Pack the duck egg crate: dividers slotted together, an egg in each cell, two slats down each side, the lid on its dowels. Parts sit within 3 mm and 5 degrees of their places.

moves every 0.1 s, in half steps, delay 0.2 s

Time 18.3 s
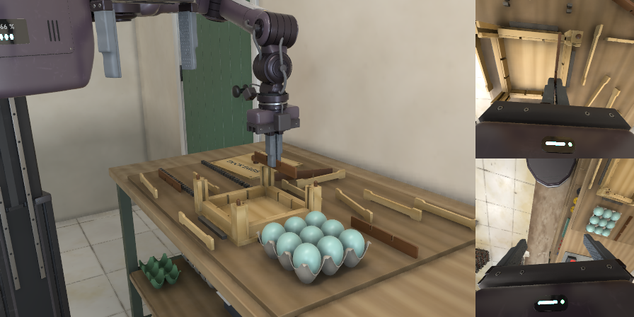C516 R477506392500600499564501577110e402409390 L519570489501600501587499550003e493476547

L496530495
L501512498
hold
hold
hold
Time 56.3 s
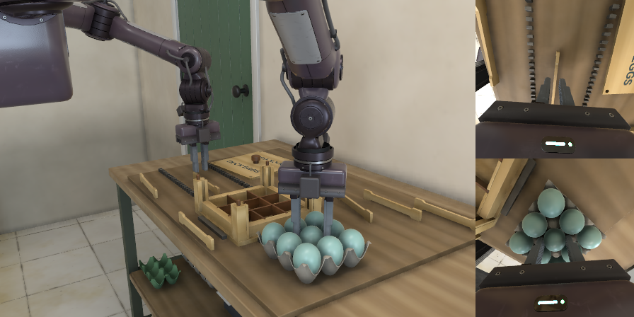C516 R533583430500600500597500474041e514475371 L473585538500600500587500549016e411485557

hold
R498504499499500502500
R501502498501500505500
R504500498501500505500
R504498498
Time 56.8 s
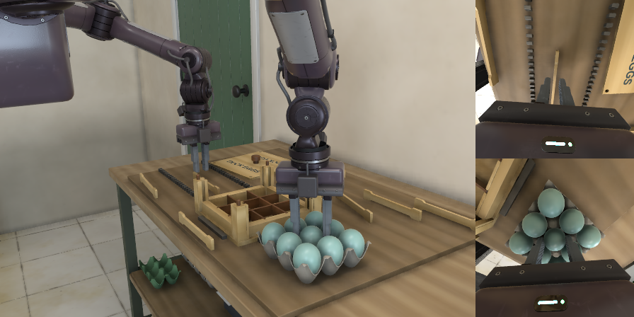C516 R533583430503600499597497474041e514475370 L473585538500600500587500549016e411485557

hold
R504498498
hold
hold
R503508499
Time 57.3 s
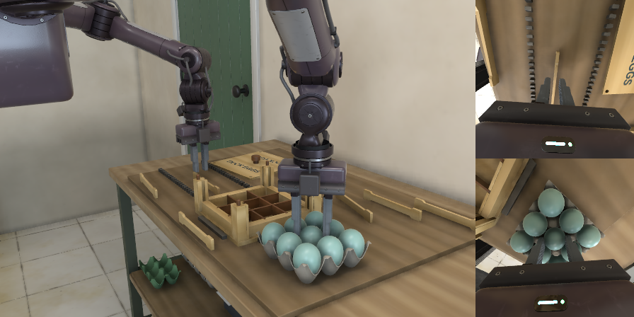C516 R533582430501600500597499474039e514474370 L473585538500600500587500549016e411485557

R503510499499500502517
hold
hold
hold
hold
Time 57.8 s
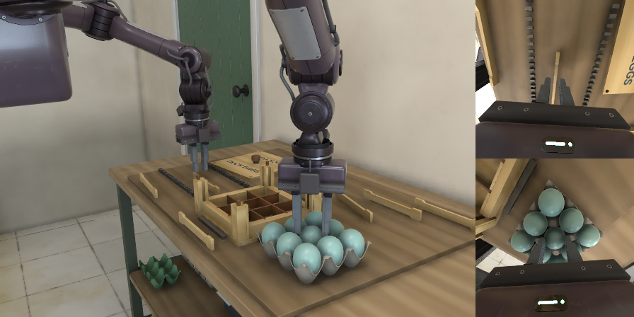C516 R533582430500600500597500474043e514474370 L473585538500600500587500549016e411485557

R503502499
hold
hold
hold
hold
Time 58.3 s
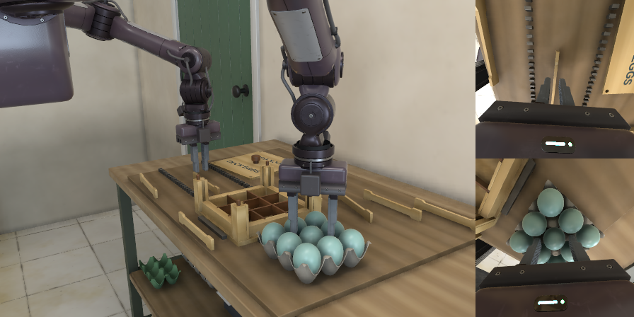C516 R533582430500600500597500474053e514474370 L473585538500600500587500549016e411485557

hold
R504506500
R505508499
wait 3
R503508499
R502512501
R502510501
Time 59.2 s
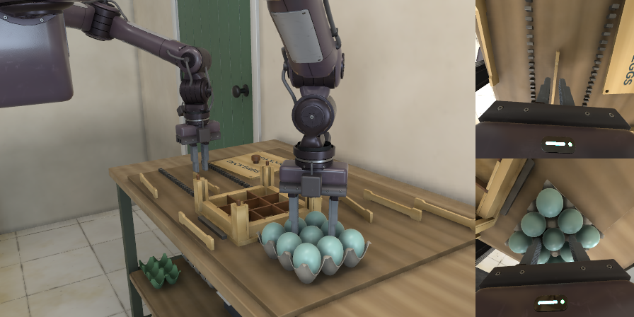C516 R533583430500600500597500474053e514475371 L473585538500600500587500549016e411485557

R502510501
hold
R503510499500500500481
hold
hold
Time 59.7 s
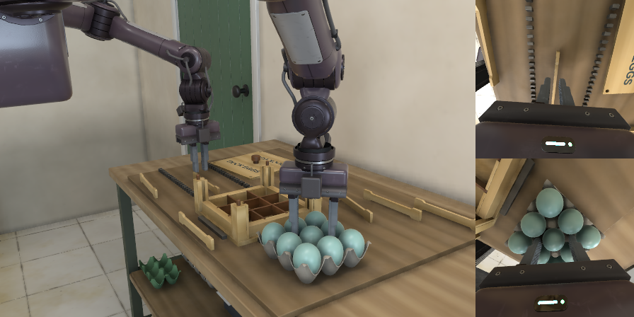C516 R533583430500600500597500474053e514475371 L473585538500600500587500549016e411485557

hold
R505510499
hold
hold
R508510498501500503490
R511508497502500504500
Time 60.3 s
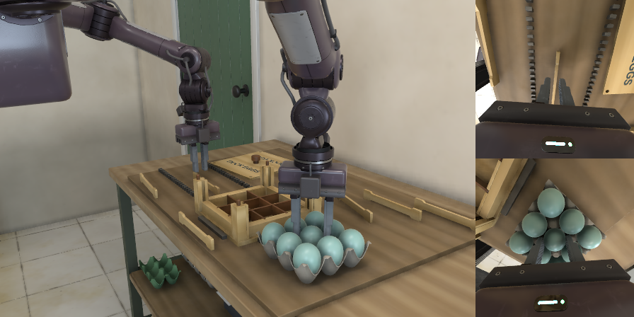C516 R533583430500600500597500474042e514475371 L473585538500600500587500549016e411485556

R514508496501500505500
R516508496
R511508497501500498500 L505504499
R507506500500502493500
R505502499498502492500
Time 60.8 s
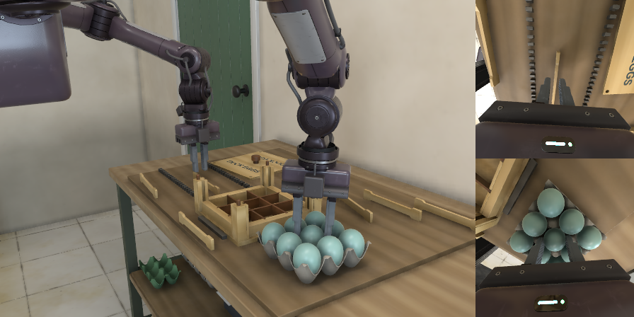C516 R533583430496600501597504475041e514475371 L473585538500600500587500549016e411485556

R505500499499500495500
R505498499
hold
hold
hold
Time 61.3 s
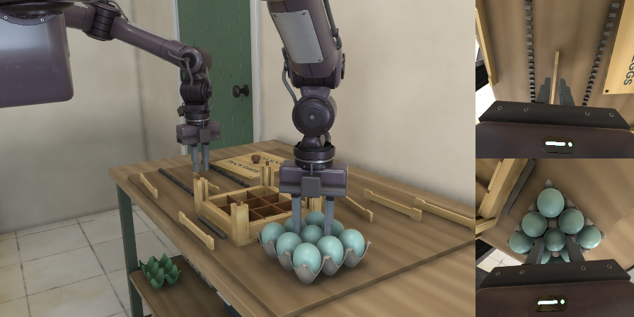C516 R533582430499600500597501474041e514475370 L473585538500600500587500549016e411485557

R502504501499500497500
R499506502499500495500
R497506501499500495500
R497504501499500497500
R500502500
R503500499501500505500
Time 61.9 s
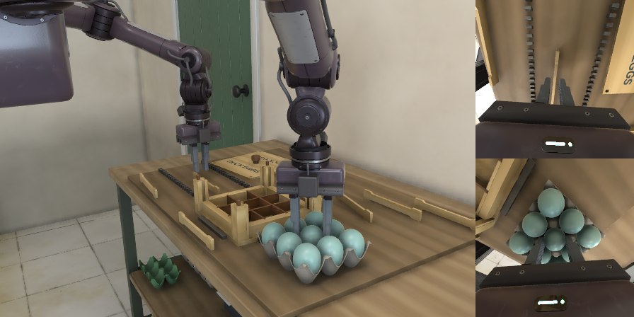C516 R533583430503600499597497474041e514475370 L473585538500600500587500549016e411485557

R505500499502500508500
R506502497
R505504499
hold
hold
